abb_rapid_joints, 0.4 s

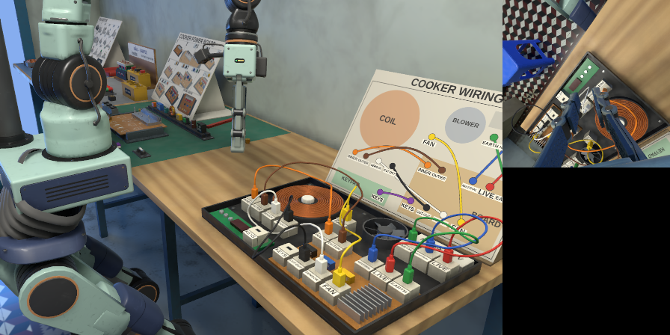R joints -20 6 -52 127 -13 53 13, 278 -228 965, -18 -19 -97, 58 77 -26, 25. Torso joints 304. Base. Camera -195 -942 1257, 53 76 -38, 82 -58 0
MoveAbsJ [-19.6,5.9,-52.1,126.6,-12.9,53.4,12.5], vmax, fine, tool0;
g_MoveTo 24.9;
Set_torso [303.9];
Set_base [0.0,0.0,0.0];

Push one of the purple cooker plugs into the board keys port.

MoveAbsJ [-24.5,8.3,-44.7,125.9,-10.8,60.1,6.5], vmax, fine, tool0;
Set_base [-0.1,0.2,0.0];
